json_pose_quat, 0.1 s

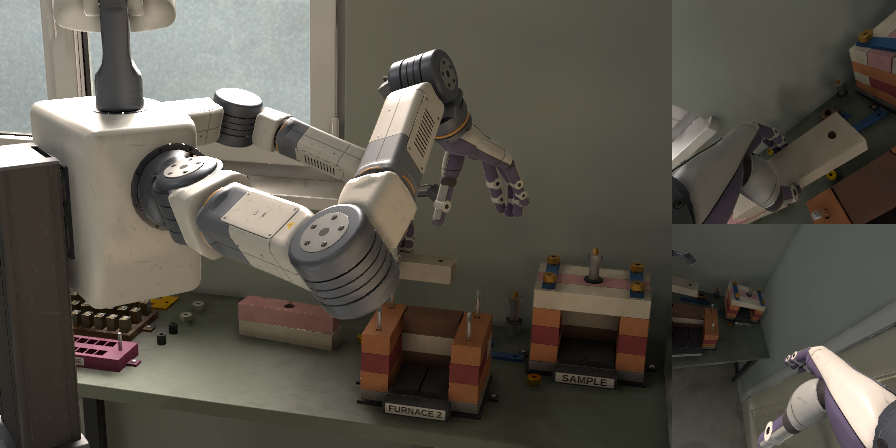R 420 -381 490, 0 0 -100, 100 0 0, 96, tips 15 -12 123, 21 106 124, 4 106 125, -13 107 122, -28 104 102. L 658 123 225, 0 0 -100, -76 -65 0, 48, tips 15 -16 125, 25 -78 125, 7 -78 125, -10 -43 56, -22 -41 51. Base. Camera -459 -1431 896, 50 81 -30, 85 -53 0
{"right": {"position": [0.420, -0.381, 0.490], "rotation": [0.001, -0.708, -0.707, 0.001], "gripper": 0.096, "thumb": [0.015, -0.012, 0.123], "index": [0.021, 0.106, 0.124], "middle": [0.004, 0.106, 0.125], "ring": [-0.013, 0.107, 0.122], "little": [-0.028, 0.104, 0.102]}, "left": {"position": [0.658, 0.123, 0.225], "rotation": [0.002, -0.909, 0.417, 0.002], "gripper": 0.048, "thumb": [0.015, -0.016, 0.125], "index": [0.025, -0.078, 0.125], "middle": [0.007, -0.078, 0.125], "ring": [-0.010, -0.043, 0.056], "little": [-0.022, -0.041, 0.051]}, "base": [0.000, 0.000, 0.000]}

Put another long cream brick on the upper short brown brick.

{"right": {"position": [0.420, -0.381, 0.491], "rotation": [0.001, -0.707, -0.707, 0.000]}, "left": {"position": [0.665, 0.067, 0.251], "rotation": [0.002, -0.910, 0.415, 0.000], "gripper": 0.033, "thumb": [0.019, -0.057, 0.111], "index": [0.022, -0.057, 0.120], "middle": [0.006, -0.057, 0.119], "little": [-0.021, -0.041, 0.051]}}
